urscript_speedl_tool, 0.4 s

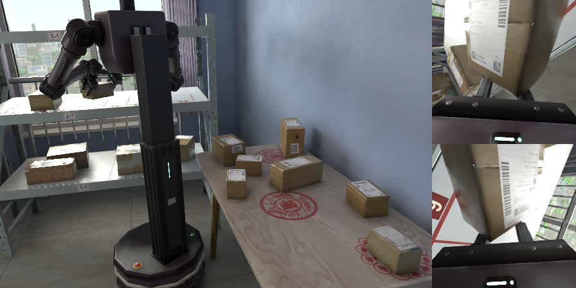R -691 322 2059, -52 73 44, -57 -68 46, 40. L -799 324 1924, -54 73 42, 57 68 -46, 40. Base. Camera 704, -1 34 94, 100 3 0

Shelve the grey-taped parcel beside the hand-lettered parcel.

speedl(in_tool([0.001, 0.000, 0.000, 0.00, 0.00, 0.00]), a=5) # right
rq_move(163) # right
speedl(in_tool([-0.001, 0.000, 0.000, 0.00, 0.00, 0.00]), a=5) # left
rq_move(163) # left
set_base([0.027, -0.018, 0.126])
